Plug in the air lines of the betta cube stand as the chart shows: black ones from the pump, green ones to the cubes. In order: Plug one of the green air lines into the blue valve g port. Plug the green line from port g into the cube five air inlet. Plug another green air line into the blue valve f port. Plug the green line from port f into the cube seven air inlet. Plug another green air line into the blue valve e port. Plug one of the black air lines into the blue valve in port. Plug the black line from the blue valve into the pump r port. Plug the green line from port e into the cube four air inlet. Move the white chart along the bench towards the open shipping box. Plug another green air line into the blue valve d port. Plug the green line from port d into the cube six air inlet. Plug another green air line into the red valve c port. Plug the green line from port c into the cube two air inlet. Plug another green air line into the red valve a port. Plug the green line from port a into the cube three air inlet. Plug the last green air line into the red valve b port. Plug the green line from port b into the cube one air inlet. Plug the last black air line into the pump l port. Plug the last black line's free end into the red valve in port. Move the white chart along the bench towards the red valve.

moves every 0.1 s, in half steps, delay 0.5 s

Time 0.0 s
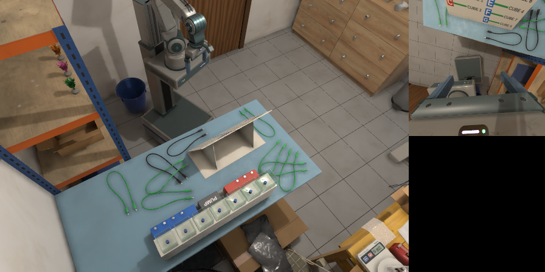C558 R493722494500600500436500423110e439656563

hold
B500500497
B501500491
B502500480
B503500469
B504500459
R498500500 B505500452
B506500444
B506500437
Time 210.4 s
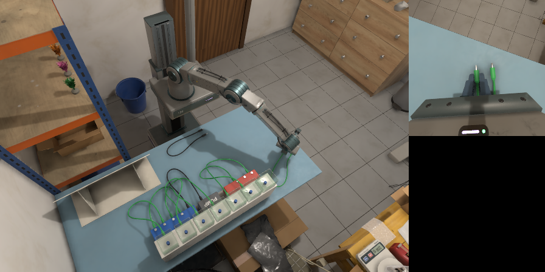C558 R619812430524591534582500442011e541723458

R466440510501572503500
R466438510501570503500
R465434508500566500500
R462430501500562500500e477436580
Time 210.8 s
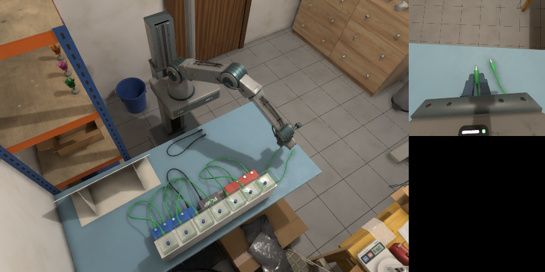C558 R614799432535591521553500415011e534699465

R457422493502556501500
R457414484501548503500
R455410478499542502500
R454408476499540502500
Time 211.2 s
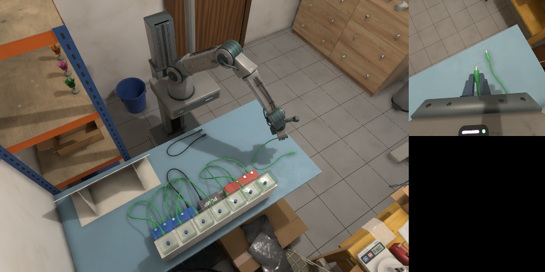C558 R607786434541591501504500400011e527681479

R451408477500540500500
R451406477500540500500
R451406477499540502500
R454406476501540503500
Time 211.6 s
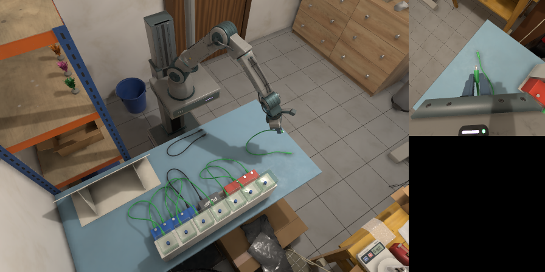C558 R598768431539591487467500406011e521671493

R453408477502540501500e476486531
R452408475500540500500
R451406477499540502500
R451406477499542502500
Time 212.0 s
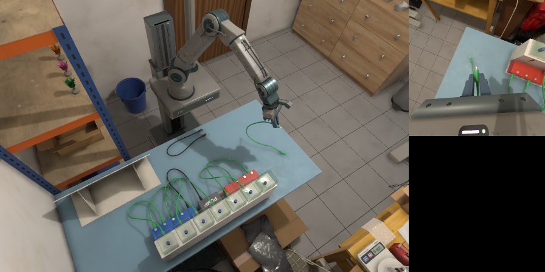C558 R587748427534591476441500419011e512664502

R451408477500542500500
R452408479500540500500
R452410479499538502500
R456418481499536502500
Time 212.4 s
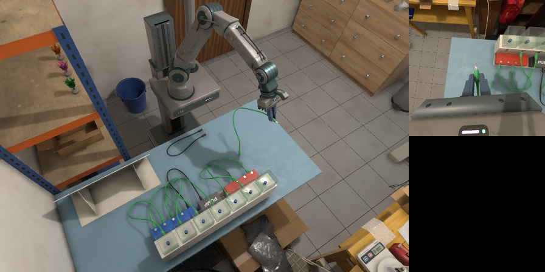C558 R577729422525591467420500440011e507661507

R467438486502528501500
R478460490502518501500
R490480493500508500500
hold
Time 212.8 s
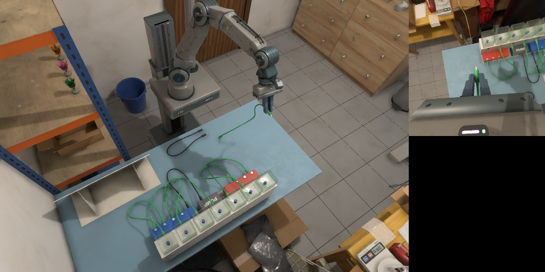C558 R567709417514591461406500466011e504659509

hold
hold
hold
hold
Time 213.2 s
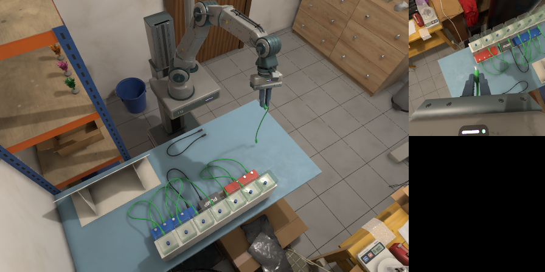C558 R562699415508591460402500480011e505660508

hold
hold
hold
hold
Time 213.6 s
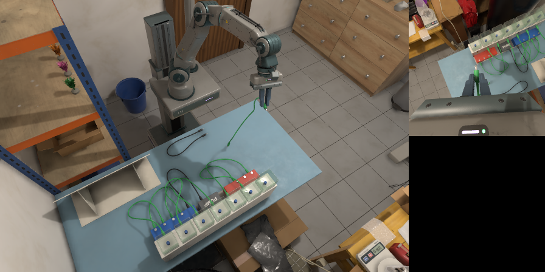C558 R562699415508591460402500480011e504660508

hold
hold
hold
hold
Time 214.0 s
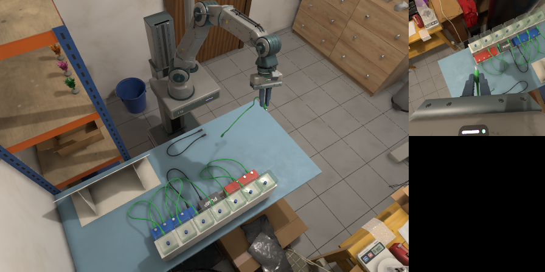C558 R562699415508591460402500480011e504660508

hold
hold
hold
hold
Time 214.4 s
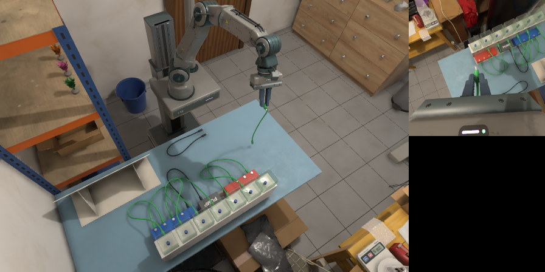C558 R562699415508591460402500480011e504660508

hold
hold
hold
hold
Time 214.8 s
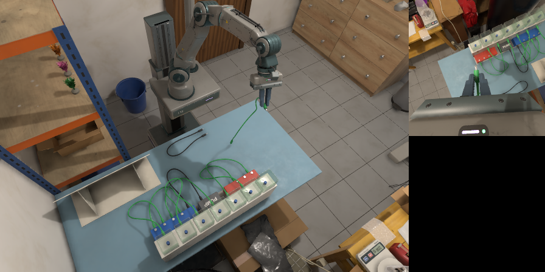C558 R562699415508591460402500480011e504660508

hold
hold
hold
hold
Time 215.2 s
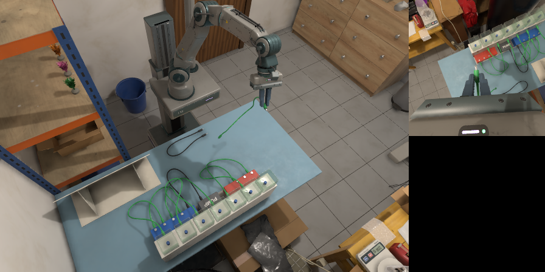C558 R562699415508591460402500480011e504660508

hold
hold
hold
hold
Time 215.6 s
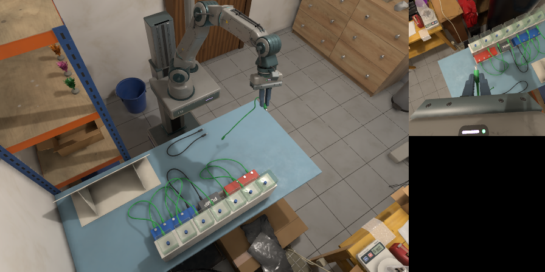C558 R562699415508591460402500480011e504660508

hold
hold
hold
hold
